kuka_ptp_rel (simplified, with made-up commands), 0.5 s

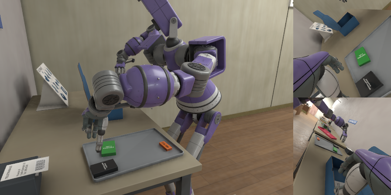R joints 83 142 -91 125 -7 57 65, 197 -382 973, 22 26 -94, 60 72 35, 34, tips 15 22 124, 23 71 125, 6 71 125, -10 40 66. L joints 109 35 -70 46 113 -84 -94, 636 214 926, 19 -6 -98, 17 99 -3, 73, tips 15 -3 124, 24 -91 126, 6 -91 125, -10 -40 66. Torso joints 386. Base. Camera 832 754 1230, -57 -77 -29, -80 60 -1

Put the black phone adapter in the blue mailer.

R: GRIP(33.9)
L: PTP_REL {A1 0.33, A2 -0.73, A3 0.26, A4 -2.45, A5 -0.18, A6 -0.90, A7 -1.45}
L: GRIP(73.4)
